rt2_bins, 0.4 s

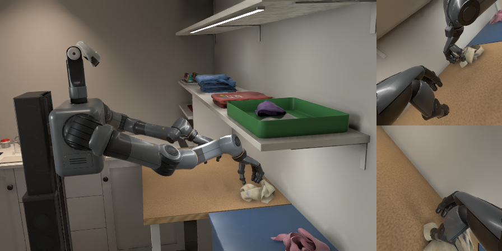R 740 51 873, 2 1 -100, 96 29 2, 38, tips 17 21 123, 26 75 124, 6 76 125, -15 73 121. L 609 223 927, 24 -7 -97, -91 32 -25, 45, tips 17 -16 124, 26 -78 125, 6 -78 125, -15 -78 121. Base. Camera 241 -1340 1463, 16 96 -22, 98 -17 -4

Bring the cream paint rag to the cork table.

0 126 128 118 128 130 128 161 129 129 128 128 127 128 128 126 128 128 127 128 128 128 128 128 128 128 134 128 128 128 128 128 128 128 128 128 128 128 128 128 128 128
